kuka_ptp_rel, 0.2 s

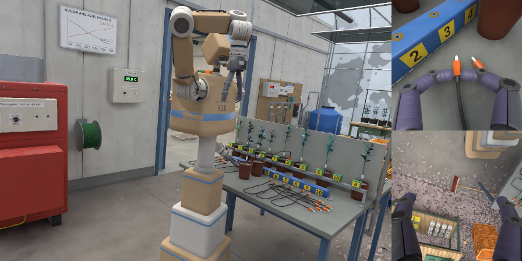R joints -4 147 32 109 -83 59 42, 273 -364 582, 0 0 -100, 0 100 0, 126, tips 0 -74 146, 0 74 147. L joints -48 28 -25 51 54 24 165, 11 551 22, 74 35 -58, 43 -90 0, 7, tips 0 13 128, 0 -11 130. Torso joints 678. Base. Camera 648 -1255 625, -49 85 -18, 85 52 9

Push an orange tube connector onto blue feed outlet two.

R: PTP_REL {A1 -0.02, A2 -0.09, A3 0.05, A4 0.11, A5 0.05, A6 -0.07, A7 0.13}
L: PTP_REL {A1 -0.44, A2 0.08, A3 0.55, A4 0.79, A5 -0.44, A6 -0.02, A7 -0.53}
L: GRIP(0.0)
